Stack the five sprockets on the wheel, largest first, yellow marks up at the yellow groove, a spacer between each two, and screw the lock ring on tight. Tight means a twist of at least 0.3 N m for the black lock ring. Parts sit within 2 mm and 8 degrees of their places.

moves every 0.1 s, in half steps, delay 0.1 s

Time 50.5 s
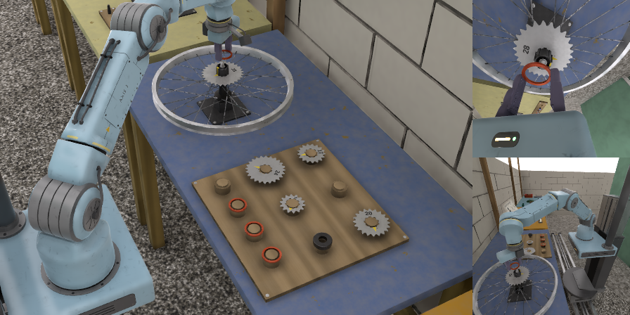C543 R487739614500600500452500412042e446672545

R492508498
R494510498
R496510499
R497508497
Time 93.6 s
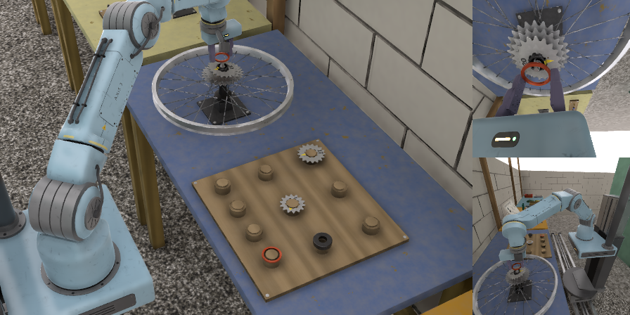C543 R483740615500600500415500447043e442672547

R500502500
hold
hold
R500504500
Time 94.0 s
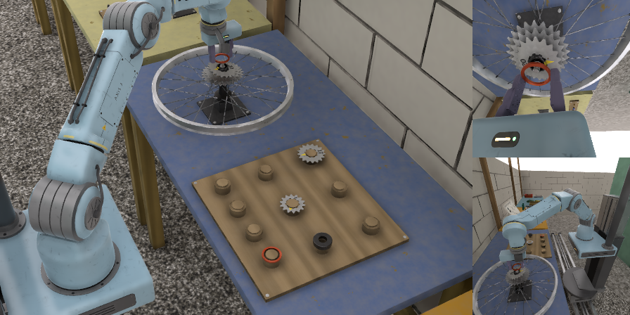C543 R483741615500600500416500447043e442672547

R501510502
R501518502
R503524503
R501526502
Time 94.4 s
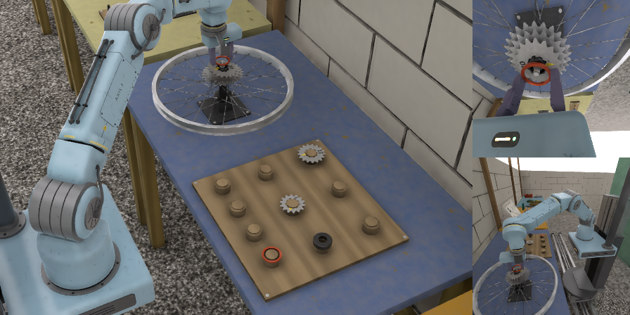C543 R484744616500600500415500447043e442673548

R499524502
R500518500
R500514500
R500512500
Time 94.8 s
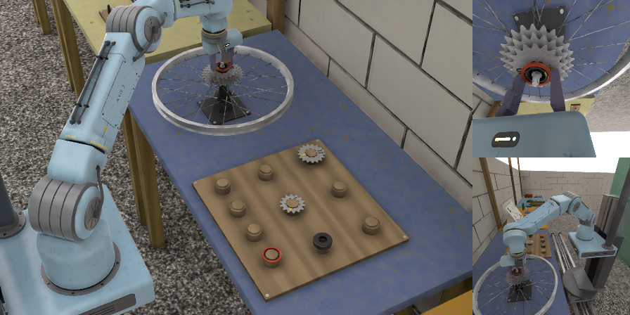C543 R484748616500600500416500446043e443675549

R500510500
R500508500
R500506500
hold
hold
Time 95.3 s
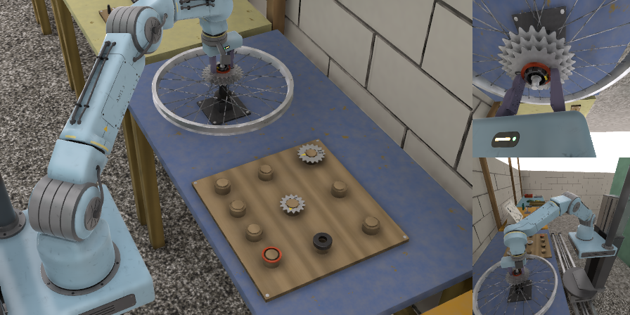C543 R484750616501600500416501446043e443676549

R500506500500500500510
R500506500499500502509
R500506500498500501500
R500506500
R500500500500500500500
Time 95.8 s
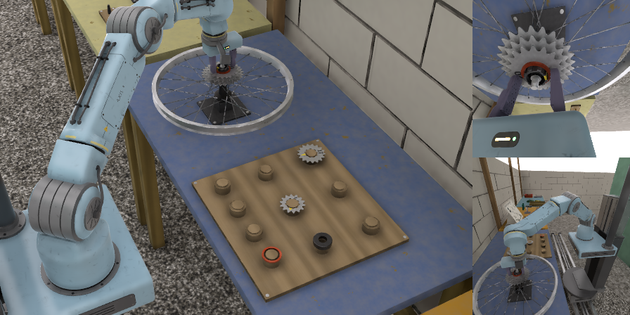C543 R484750616500600500416500446051e443676549

R501490498
R505476491502500499500
R515462477504502493500
R530464456508504486500e481440470
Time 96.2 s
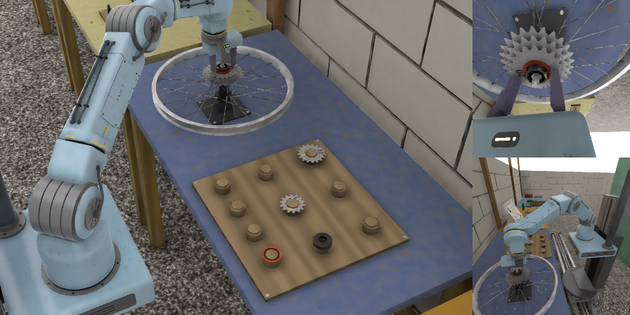C543 R484747615501600500416501446052e443674548

R544478437512504480500
R557494420515506475500
R563508412516506471500
R564520410517506469500
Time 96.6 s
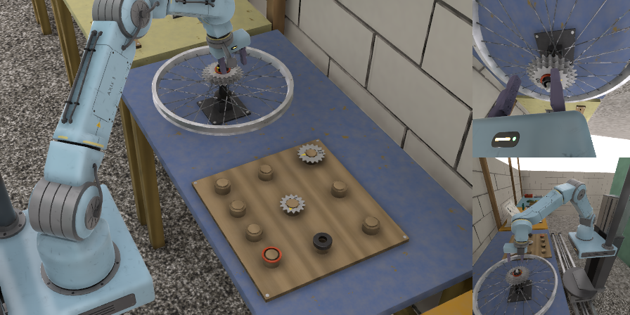C543 R493742602515598508415517450052e439659539

R564528410517508469500
R565534412517508469500
R565540414517506469500
R564544418515506469500
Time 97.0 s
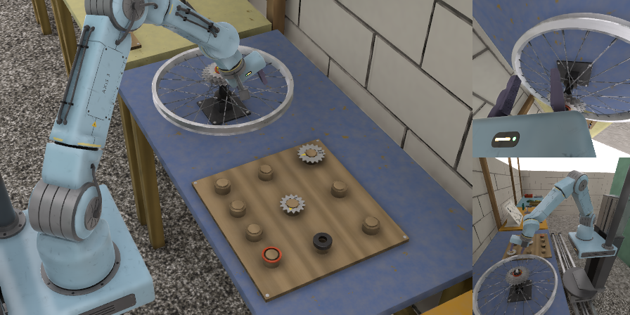C543 R507748582538591519419542459052e439651531

R565550420515506467500
R564554430515506469500
R565560435514506471500e556544515
R558560445511506474500e559552518
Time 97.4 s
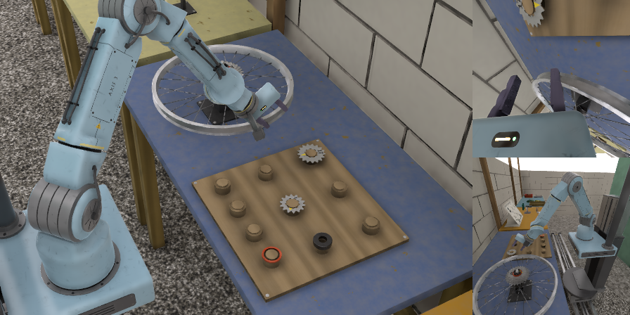C543 R521759565558577526430564468052e447654531

R549554457508504477500e553554519
R533540476506502485500
R520526489
R512514495
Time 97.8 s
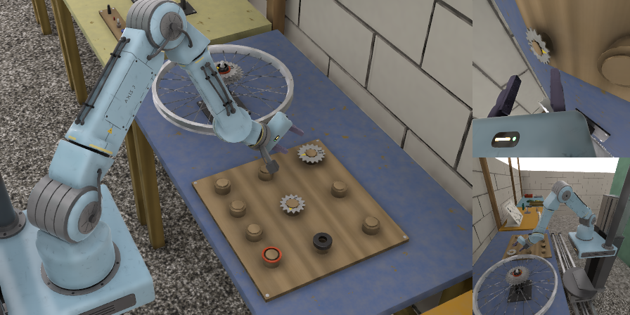C543 R531770555570565529440576475052e458665534

hold
hold
hold
R506502500500500500475
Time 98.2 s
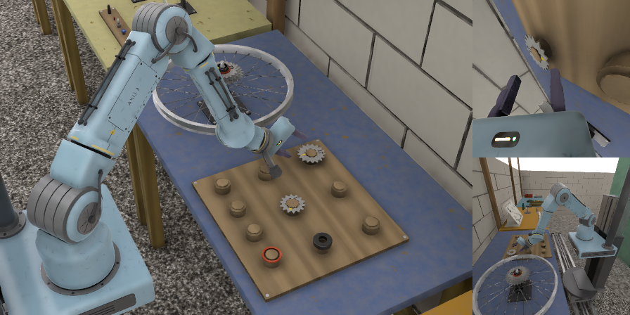C543 R533772555571564529440576475052e460666535

R512508501
R520516503
R526520505
R528518505
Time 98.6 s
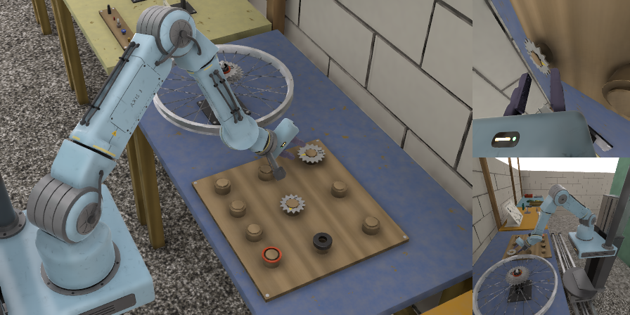C543 R536774555571564529441576475027e462668535

R521514506
R514510504
R509506505
R503502503
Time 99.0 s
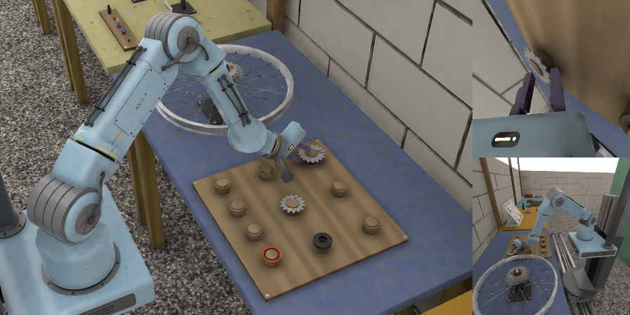C543 R540777556571564529440576475027e465673535

hold
hold
R500500500500500500473
hold
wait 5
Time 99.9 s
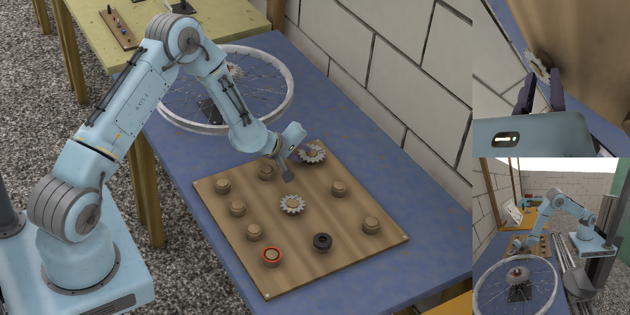C543 R541777556571564529440576475020e465673536

hold
hold
hold
hold
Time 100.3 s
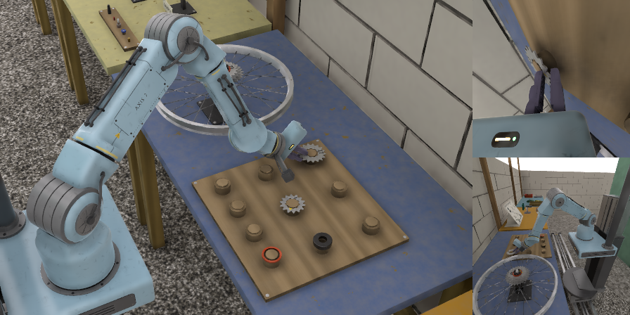C543 R541777556571564530441577475010e465673536

R500508500498500501500
R500508500501500498500
R502504501504502495500
R504500501506500487500
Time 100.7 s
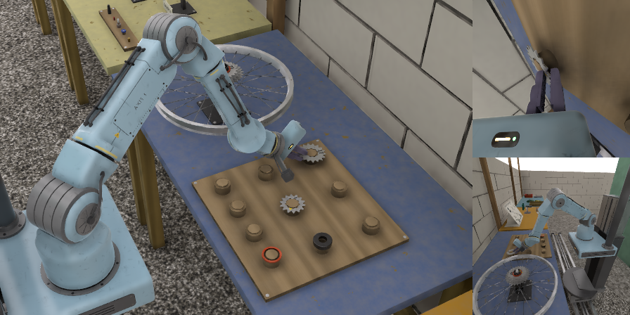C543 R541776557573561530444579476009e464674537

R506494502508500477500
R506488502511500474500
R504480501511500474500
R501470502508500477500
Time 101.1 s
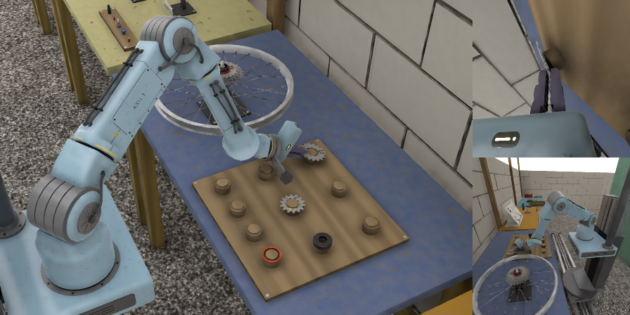C543 R542773557582546534458589482004e462677541

R494454507507500483500
R485434517506496487500
R472422528505494489500
R460422541505492491500
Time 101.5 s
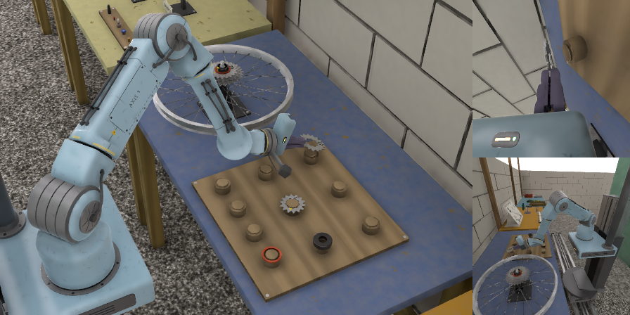C543 R541764559587532537471595487001e457675542

R448428552505492491500
R440438560505492491500
R435446565505492491500e440466498
R432452568505490491500e442472501
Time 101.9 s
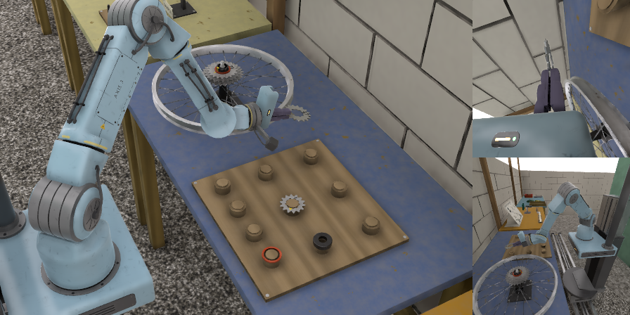C543 R530748570587525543478597489001e445664541

R429456570504490493500
R428462574504490493500
R428468574505492491500
R426472573506492491500
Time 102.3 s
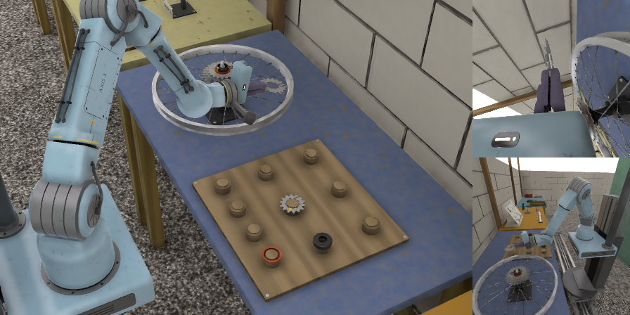C543 R514738585585519550484598490001e431660541

R424476575506490491500
R424482575506490491500
R424490575504492493500
R432500567504492495500
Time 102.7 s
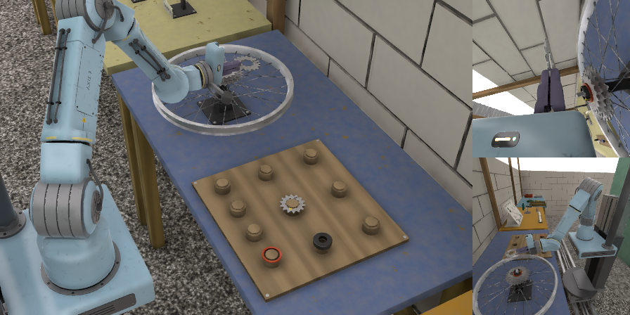C543 R498733602582511556491599494001e419661544

R444510555504494495500
R461518537503496497500
R478520521e492520512
R491518510e502514509
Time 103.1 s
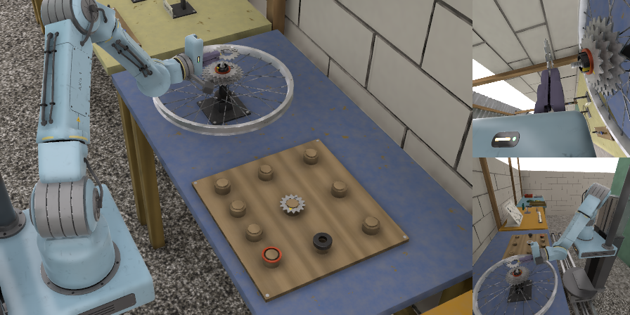C543 R486734614580506560495600496001e410666548

R499512504
hold
hold
R500502500
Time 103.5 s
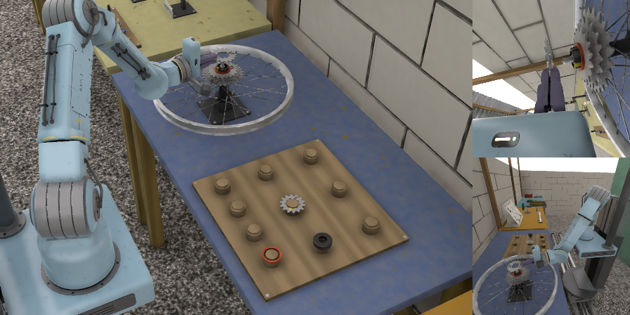C543 R484737615579506560495600496001e411668549

hold
hold
R498506499
R498514499499500498500
